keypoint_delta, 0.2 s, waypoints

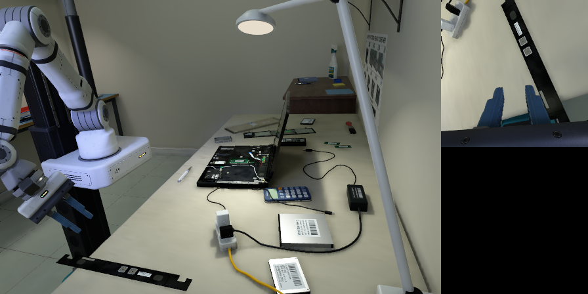R -366 377 586, 54 83 13, -55 47 -69, 28. Base. Camera 505, -3 35 94, 100 9 0

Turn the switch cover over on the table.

R450523510546451486548470502 B500500500
